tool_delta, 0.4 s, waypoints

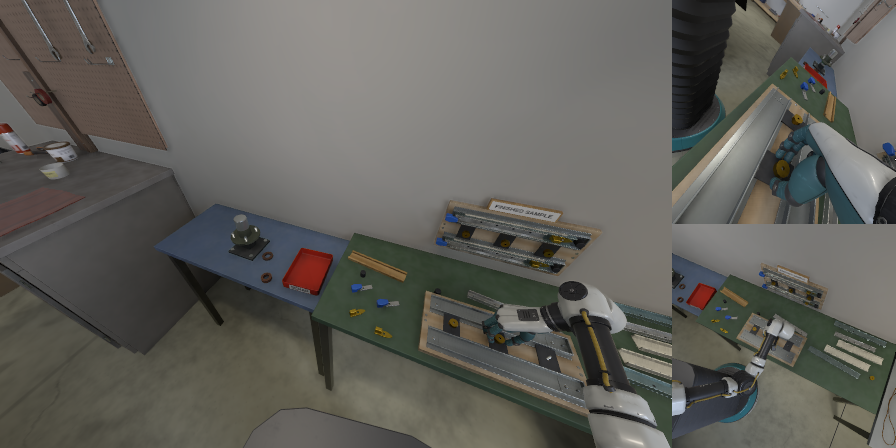R 461 657 279, 0 100 0, -92 0 38, 29, tips 15 25 124, 24 67 126, 7 70 125, -10 40 66, -21 39 60. Base. Camera 698, 0 64 77, 100 0 0

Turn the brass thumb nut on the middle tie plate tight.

R500500500500500500475t500507500i499488499m500492500r500500500l500500500 B500500500
